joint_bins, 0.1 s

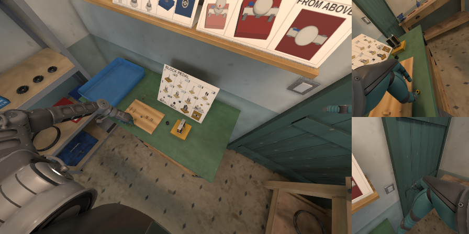R joints 113 61 -84 121 -115 98 -55, 539 -258 612, 49 29 -82, 50 -87 0, 96, tips 15 -12 123, 21 106 124, 4 106 125, -13 107 122. L joints -12 79 -31 83 135 -45 -108, 327 498 53, 0 -1 -100, -39 92 -1, 20, tips 15 -22 124, 15 -72 125, 6 -43 74, -10 -40 66. Torso joints 523. Base. Head 31 64. Camera 213 32 846, 38 22 -90, 51 -86 0

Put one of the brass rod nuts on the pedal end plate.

128 128 128 128 128 128 128 255 128 128 128 128 128 128 128 128 128 128 128 128 128 128 128 128 128 128 128 53 128 128 128 128 128 128 128 128 128 128 128 128 128 128 128 128 128 128
